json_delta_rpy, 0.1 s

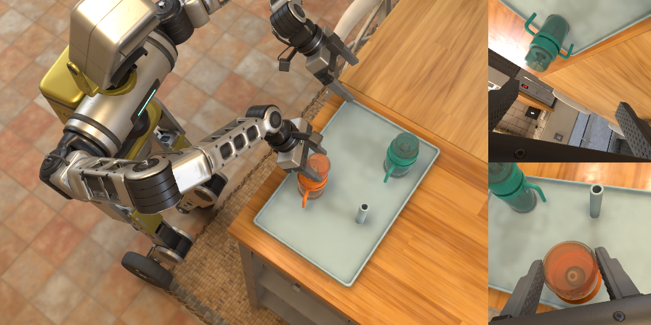R 508 69 152, 58 16 -80, 26 -97 0, 58. L 497 264 234, 74 7 -67, -27 94 -20, 110. Base. Camera 658 -483 1334, -23 37 -90, 89 45 -5

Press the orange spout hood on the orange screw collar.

{"right": {"position": {"x": -0.2, "y": 0.1, "z": -1.0}, "grip": 0.43}}
